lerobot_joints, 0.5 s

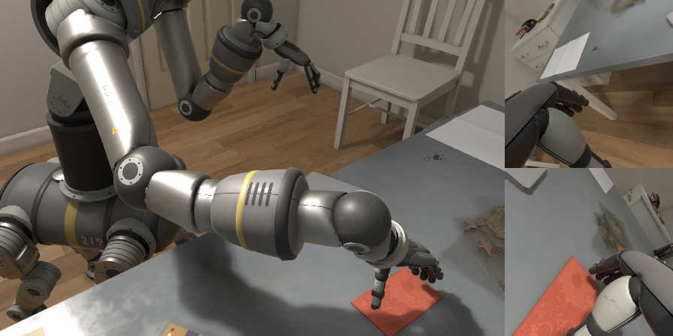R joints 73 47 -17 61 75 -69 -61, 766 -446 33, 14 -10 -99, 71 70 3, 81, tips 13 -10 103, 18 89 104, 3 90 105, -11 90 102, -24 88 86. L joints 44 -12 -18 138 -21 -115 3, 566 77 114, 0 0 -100, -100 0 0, 81, tips 13 10 103, 18 -89 104, 3 -89 105, -11 -90 102, -24 -88 86. Torso joints 124. Camera 610 -921 559, -12 81 -57, 99 15 0
{"right_j1.pos": 72.9, "right_j2.pos": 46.7, "right_j3.pos": -17.4, "right_j4.pos": 61.1, "right_j5.pos": 74.6, "right_j6.pos": -69.1, "right_j7.pos": -61.0, "right_grip.pos": 100, "right_thumb_x.pos": 12.6, "right_thumb_y.pos": -10.4, "right_thumb_z.pos": 103.3, "right_index_x.pos": 17.7, "right_index_y.pos": 89.0, "right_index_z.pos": 104.3, "right_middle_x.pos": 3.3, "right_middle_y.pos": 89.6, "right_middle_z.pos": 105.3, "right_ring_x.pos": -10.5, "right_ring_y.pos": 89.9, "right_ring_z.pos": 102.2, "right_little_x.pos": -23.7, "right_little_y.pos": 87.9, "right_little_z.pos": 85.8, "left_j1.pos": 44.1, "left_j2.pos": -12.5, "left_j3.pos": -18.2, "left_j4.pos": 138.2, "left_j5.pos": -20.6, "left_j6.pos": -115.1, "left_j7.pos": 2.8, "left_grip.pos": 100, "left_thumb_x.pos": 12.6, "left_thumb_y.pos": 10.3, "left_thumb_z.pos": 103.3, "left_index_x.pos": 17.7, "left_index_y.pos": -89.0, "left_index_z.pos": 104.3, "left_middle_x.pos": 3.4, "left_middle_y.pos": -89.5, "left_middle_z.pos": 105.3, "left_ring_x.pos": -10.6, "left_ring_y.pos": -90.1, "left_ring_z.pos": 102.1, "left_little_x.pos": -23.6, "left_little_y.pos": -87.9, "left_little_z.pos": 85.7, "t1.pos": 124.2}

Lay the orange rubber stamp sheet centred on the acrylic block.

{"right_j1.pos": 71.7, "right_j2.pos": 46.1, "right_j3.pos": -17.4, "right_j4.pos": 60.8, "right_j5.pos": 73.6, "right_j6.pos": -67.0, "right_j7.pos": -60.8, "right_grip.pos": 100, "right_thumb_x.pos": 12.5, "right_thumb_y.pos": -10.3, "right_thumb_z.pos": 103.3, "right_index_x.pos": 17.8, "right_index_y.pos": 89.0, "right_index_z.pos": 104.3, "right_middle_x.pos": 3.3, "right_middle_y.pos": 89.6, "right_middle_z.pos": 105.3, "right_ring_x.pos": -10.6, "right_ring_y.pos": 89.9, "right_ring_z.pos": 102.2, "right_little_x.pos": -23.7, "right_little_y.pos": 87.8, "right_little_z.pos": 85.8, "left_j1.pos": 44.1, "left_j2.pos": -12.4, "left_j3.pos": -18.5, "left_j4.pos": 138.0, "left_j5.pos": -20.8, "left_j6.pos": -115.1, "left_j7.pos": 3.0, "left_grip.pos": 100, "left_thumb_x.pos": 12.6, "left_thumb_y.pos": 10.3, "left_thumb_z.pos": 103.3, "left_index_x.pos": 17.7, "left_index_y.pos": -89.0, "left_index_z.pos": 104.3, "left_middle_x.pos": 3.4, "left_middle_y.pos": -89.5, "left_middle_z.pos": 105.3, "left_ring_x.pos": -10.6, "left_ring_y.pos": -90.1, "left_ring_z.pos": 102.1, "left_little_x.pos": -23.6, "left_little_y.pos": -87.9, "left_little_z.pos": 85.7, "t1.pos": 124.2}
